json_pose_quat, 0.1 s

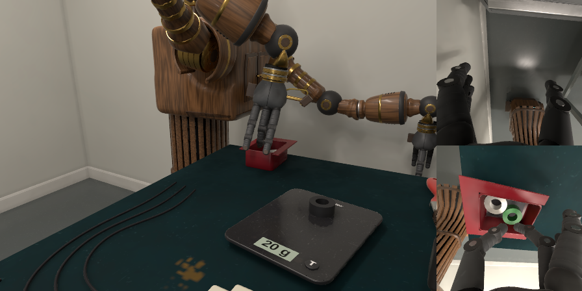R 365 -393 839, -14 -11 -98, 31 -95 6, 10, tips 0 -12 145, 23 93 137, 0 16 146, -23 90 138. L 699 237 605, 0 0 -100, 0 -100 0, 126, tips 0 76 145, 23 -74 147, 0 -74 147, -23 -74 147. Camera 709 -1102 1077, -53 79 -30, 84 55 -3
{"right": {"position": [0.365, -0.393, 0.839], "rotation": [0.041, 0.984, 0.156, -0.079], "gripper": 0.010, "thumb": [0.000, -0.012, 0.145], "index": [0.023, 0.093, 0.137], "middle": [0.000, 0.016, 0.146], "ring": [-0.023, 0.090, 0.138]}, "left": {"position": [0.699, 0.237, 0.605], "rotation": [0.000, 1.000, 0.000, 0.000], "gripper": 0.126, "thumb": [0.000, 0.076, 0.145], "index": [0.023, -0.074, 0.147], "middle": [0.000, -0.074, 0.147], "ring": [-0.023, -0.074, 0.147]}}

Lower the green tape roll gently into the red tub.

{"right": {"position": [0.365, -0.394, 0.839], "rotation": [0.040, 0.984, 0.156, -0.080], "gripper": 0.012, "thumb": [0.000, -0.016, 0.145], "index": [0.023, 0.101, 0.131], "middle": [0.000, 0.014, 0.146], "ring": [-0.023, 0.100, 0.131]}}
